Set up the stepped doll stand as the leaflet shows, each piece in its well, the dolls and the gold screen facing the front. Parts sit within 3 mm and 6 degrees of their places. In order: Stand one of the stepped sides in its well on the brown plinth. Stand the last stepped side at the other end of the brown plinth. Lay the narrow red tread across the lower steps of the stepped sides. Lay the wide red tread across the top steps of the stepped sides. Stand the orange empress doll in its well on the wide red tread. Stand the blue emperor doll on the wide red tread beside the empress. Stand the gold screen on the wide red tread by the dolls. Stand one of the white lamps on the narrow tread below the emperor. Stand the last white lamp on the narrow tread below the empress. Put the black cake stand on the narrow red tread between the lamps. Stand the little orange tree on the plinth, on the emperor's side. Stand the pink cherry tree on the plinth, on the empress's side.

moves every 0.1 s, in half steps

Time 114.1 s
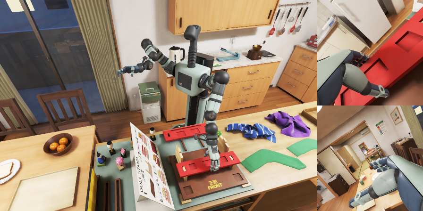C538 R439619491470509405405492530081t513490603i518589604m503590605r489590602e471601588 L564707382489599497478500598075t513503604i518416605m503415605r489416602e585612457

L501508502t500477500i500515502m500506500r500505501
Lt500492501i500505501m500502500r500502500
L500500504t500500501i500499500m500499500r500499500
Lt500500501
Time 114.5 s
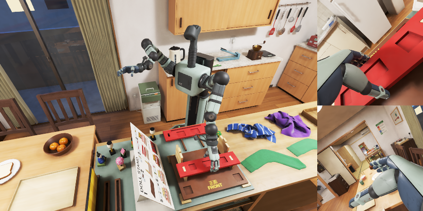C538 R439619491470509405405492530081t513490603i518589604m503590605r489590602e471601588 L564708382489599497478500598079t513506604i518414605m503415605r489415602e585612457

Lt500499500i500499500m500499500r500499500
Lt500499500i500499500m500499500r500499500
Lt500501499i500498499m500497500r500497500
L501498502t500503499i500497499m500497500r500496500
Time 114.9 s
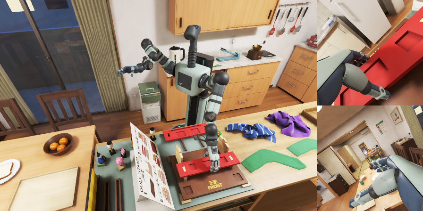C538 R439619491470509405405492530081t513490603i518589604m503590605r489590602e471601588 L564708382489599497478500598080t513507604i518412604m503412605r489412602e584612457

hold
Lt500503500i500499500
hold
hold
hold
Li500501500
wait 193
L499496503t500497501i500502501m500503500r500503500
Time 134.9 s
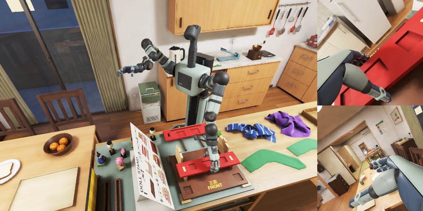C538 R439619491470509405405492530081t513490603i518589604m503590605r489590602e471601588 L564708382489599497478500598080t513510603i518412604m503411605r489410602e585612457

L502486503t500501500i500499500m500499500r501500500
L502472503t500501500m500499500r500499500
L504458502
L505452504
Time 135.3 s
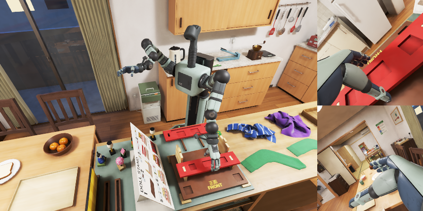C538 R439619491470509405405492530081t513490603i518589604m503590605r489590602e471601588 L564703382489599497478500598080t513510603i518411604m503411605r489410602e586610458

L503458505
L502468503
L501482502
L501492502
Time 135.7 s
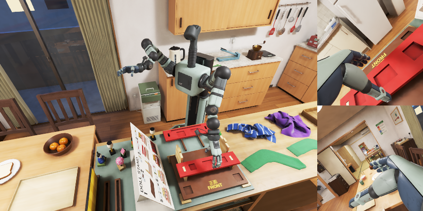C538 R439619491470509405405492530081t513490603i518589604m503590605r489590602e471601588 L565697382489599497478500598080t513510603i518411604m503411605r489410602e587606461

hold
hold
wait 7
Li501500500r500511502
Lm501500500r500536495
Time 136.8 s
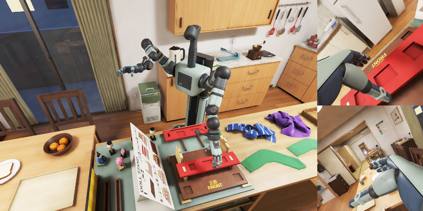C538 R439619491470509405405492530081t513490603i518589604m503590605r489590602e471601588 L565697382489599497478500598080t513510603i518411604m503411605r489410602e587606461

Li502500500m502500500r502553472
Lr502542457
Lr502519463
hold
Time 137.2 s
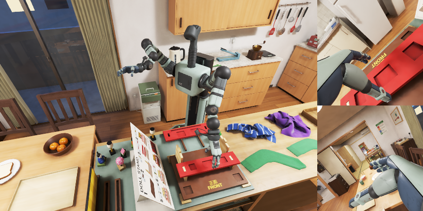C538 R439619491470509405405492530081t513490603i518589604m503590605r489590602e471601588 L565697382489599497478500598080t513511603i520411604m505411605r491467564e587606461

Lr500500492
Lt500499500i500503501m500501500
L499490510499496498500t500496501i500508501m500504500
L496482521499490498500t500493501i500511501m500508500
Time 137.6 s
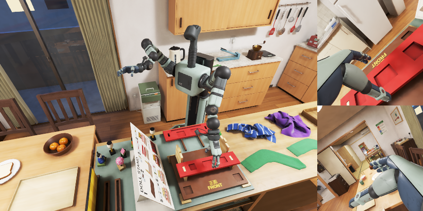C538 R439619491470509405405492530081t513490603i518589604m503590605r489590602e471601588 L565697382489599497478500597080t513510603i520412605m505411605r491467556e586606462

L492474539499480498500t500492501i500506500m500510500
L488468555499472498500t500493500i500505500m500505500
L484468564501466497500t500495500i500503500m500505500
L483472567501464497500i500501500m500501500
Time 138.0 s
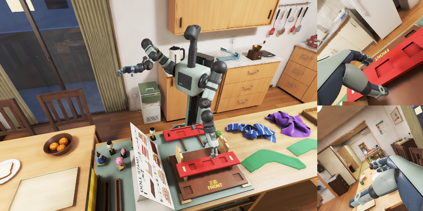C538 R439619491470509405405492530081t513490603i518589604m503590605r489590602e471601588 L562691392491599495460501591065t513500604i520423605m505421605r491467556e581600469

L481478568501462497500t500491501i500505500m500506500r500500499
L483484567502462499500t500498500i500501500m500502500
L482488565502462499500t500492500i500504500m500503500
L484492564503462498500t500502500i500499500m500499500
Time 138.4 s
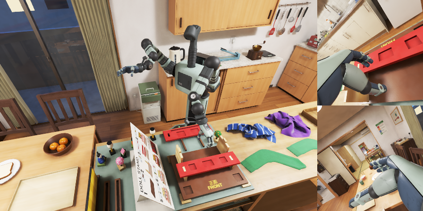C538 R439619491470509405405492530081t513490603i518589604m503590605r489590602e471601588 L559688404493600494439501579057t513495605i520426605m505425605r491467555e574597476

L484496564502462496500
L483500563501462497500i500498500m500499500
L485506562502462499500
L486510561503464498500
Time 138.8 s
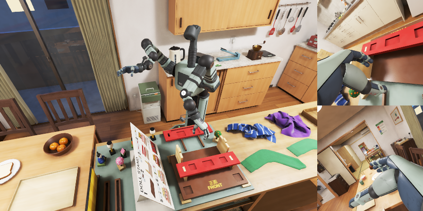C538 R439619491470509405405492530081t513490603i518589604m503590605r489590602e471601588 L555687419497600493418502557059t513497605i520425605m505424605r491467555e566597481

L485514559503464498500
L485516559502462499500
L484518560502462499500
L486520561503462501500
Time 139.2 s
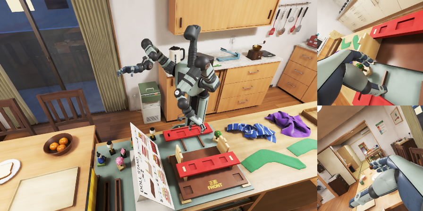C538 R439619491470509405405492530081t513490603i518589604m503590605r489590602e471601588 L552691431500600494405502532060t513497605i520425605m505424605r491467555e560599482

L486522561503462501500
L486524561503462501500
L486528561502462499500
L487532562503464498500
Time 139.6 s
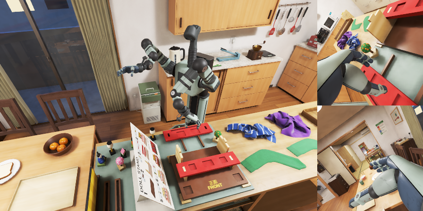C538 R439619491470509405405492530081t513490603i518589604m503590605r489590602e471601588 L548696444501600495400502505060t513497605i520425605m505424605r491467555e558602480

L488538560503464501500
L490542556503466501500
L493538545503472501500
L496530530501480502500
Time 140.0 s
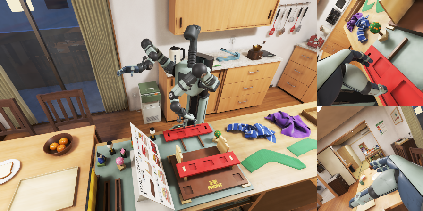C538 R439619491470509405405492530081t513490603i518589604m503590605r489590602e471601588 L546704455502600497402502482060t513497605i520425605m505424605r491467555e557607474

L498518517501490502500
L501508506
L501502502500500500500
hold
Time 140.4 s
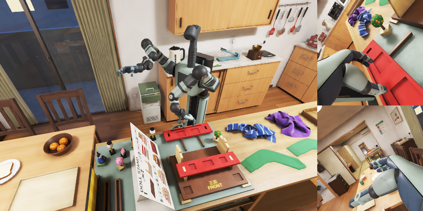C538 R439619491470509405405492530081t513490603i518589604m503590605r489590602e471601588 L546707457502600498403502477060t513497605i520425605m505424605r491467555e557609471

hold
L503498501
L503504501
L504520502501500502500
L504538502504500502500
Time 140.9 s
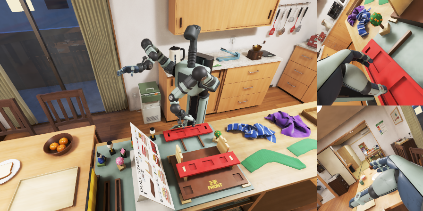C538 R439619491470509405405492530081t513490603i518589604m503590605r489590602e471601588 L546710457502600498403501477060t513497605i520425605m505424605r491467555e557610471

L505548501
L504548500
L504542502
L502532503
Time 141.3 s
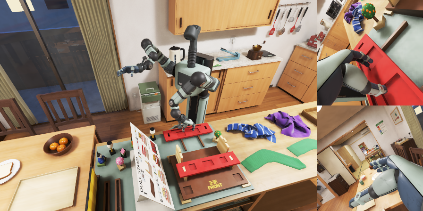C538 R439619491470509405405492530081t513490603i518589604m503590605r489590602e471601588 L546720457501600499403501477060t513497605i520425605m505424605r491467555e555617466

L501518502
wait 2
Li500502500m500502500
Lt500497500i500506500m500506500
Lt500493500i500509500m500509500
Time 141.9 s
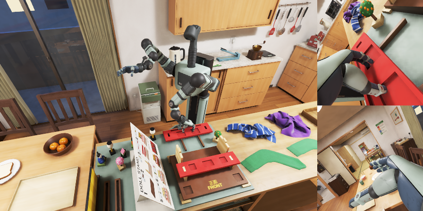C538 R439619491470509405405492530081t513490603i518589604m503590605r489590602e471601588 L546721457501600499403501477057t513496605i520427605m505426605r491467555e554618466

Lt500490500i500511500m500511500
Lt500491500i500505500m500505500
Lt500501500i500501500m501500500
Lt500494499i500503499m500502499
Lt501487499i499507499m500506499r500500498
Lt501483498i499508499m500508498
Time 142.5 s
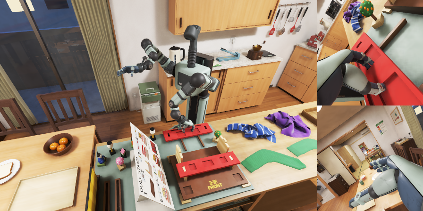C538 R439619491470509405405492530081t513490603i518589604m503590605r489590602e471601588 L546721457501600499403501477046t513492605i520433605m505433605r491467554e554618466

Lr500500497
Lt501482498i499510499m500509498
Lr500500498
Lr500500498
hold
Lr500499498
L503500501
hold
Lr500499498
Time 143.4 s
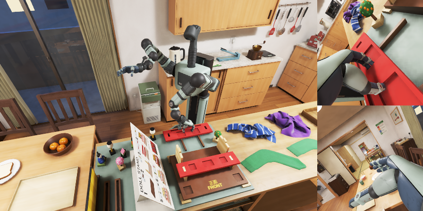C538 R439619491470509405405492530081t513490603i518589604m503590605r489590602e471601588 L546721457501600499403501477045t513492605i520434605m506434605r491465549e554618465

L503500501
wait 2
L503494501
L503486501
L500476500
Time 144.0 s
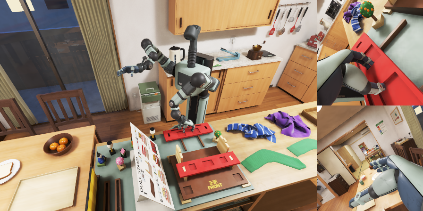C538 R439619491470509405405492530081t513490603i518589604m503590605r489590602e471601588 L547720457501600499403501477045t513492605i520434605m506434605r491465547e555618466

L501468502
L501466502
L501474502
L501484502
